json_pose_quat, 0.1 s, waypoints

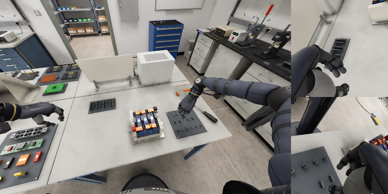R 476 -276 109, 0 2 -100, -72 69 1, 19, tips 15 23 124, 15 71 126, 6 43 74, -10 40 66, -21 39 59. L 392 400 243, -1 0 -100, -82 57 0, 19, tips 15 -30 124, 24 -64 125, 7 -64 125, -10 -40 66, -22 -39 60. Base. Camera 129 -5 676, 67 -4 -74, -5 -100 0
{"right": {"position": [0.476, -0.276, 0.109], "rotation": [0.005, -0.393, 0.919, 0.007], "gripper": 0.019, "thumb": [0.015, 0.023, 0.124], "index": [0.015, 0.071, 0.126], "middle": [0.006, 0.043, 0.074], "ring": [-0.010, 0.040, 0.066], "little": [-0.021, 0.039, 0.059]}, "left": {"position": [0.392, 0.400, 0.243], "rotation": [0.003, 0.461, -0.887, -0.001], "gripper": 0.019, "thumb": [0.015, -0.030, 0.124], "index": [0.024, -0.064, 0.125], "middle": [0.007, -0.064, 0.125], "ring": [-0.010, -0.040, 0.066], "little": [-0.022, -0.039, 0.060]}, "base": [0.000, 0.000, 0.000]}

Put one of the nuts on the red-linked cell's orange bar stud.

{"right": {"position": [0.462, -0.329, 0.093], "rotation": [0.004, -0.270, 0.963, 0.002], "thumb": [0.015, 0.022, 0.124], "index": [0.015, 0.070, 0.125], "ring": [-0.010, 0.041, 0.065]}, "left": {"position": [0.392, 0.399, 0.242], "middle": [0.007, -0.062, 0.126], "little": [-0.021, -0.039, 0.060]}}
